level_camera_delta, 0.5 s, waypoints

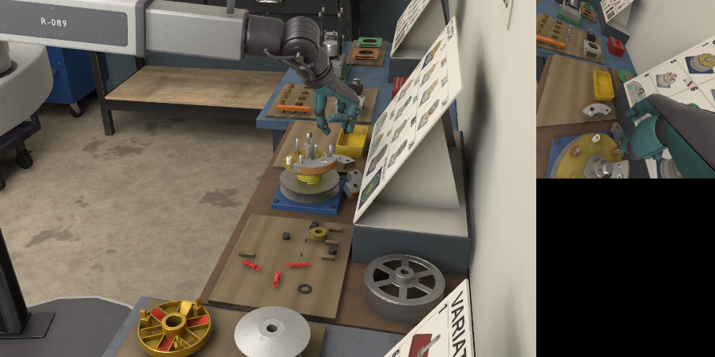R 107 514 1092, -11 99 -3, 82 11 57, 39, tips 16 45 120, 21 99 120, 4 99 123, -8 27 81, -16 28 72. Base. Camera 660, -2 50 87, 100 4 0

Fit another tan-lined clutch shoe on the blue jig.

R499515553499597500499t500500500i500500500r500499497l500501501 B500500500
